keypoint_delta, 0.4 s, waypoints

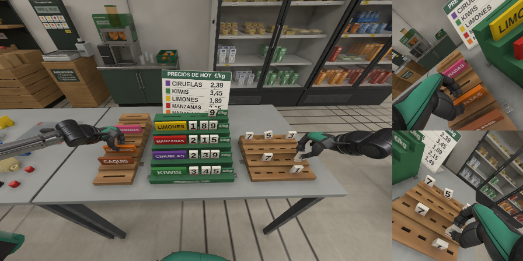R 420 425 336, -2 100 7, 1 -7 100, 7, tips 15 36 124, 24 58 125, 7 58 125, -10 41 57, -22 41 52. L -351 451 407, 1 100 8, 3 8 -100, 21, tips 14 -29 124, 24 -65 125, 7 -65 125, -10 -40 66, -21 -39 60. Base. Head 6 38. Camera 545, 0 67 75, 100 1 0

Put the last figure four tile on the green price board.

R419453541500500507500501493t501516494i499493497m499492496r500501499l500500499 L500500500500501496500500505t500500500i500500500m500500500r500500500l500500500
